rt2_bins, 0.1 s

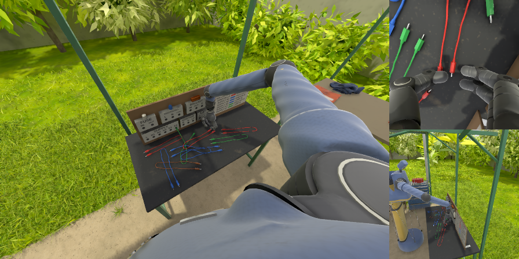R 791 -466 42, -8 -3 -100, 94 34 -8, 24, tips 0 -24 158, 15 23 160, -15 23 160. Base. Head -23 49. Camera 131 -39 909, 60 -26 -76, -40 -92 0

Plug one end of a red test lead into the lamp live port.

0 126 132 122 130 124 121 215 128 128 128 128 128 128 128 128 128 128 128 128 128 128
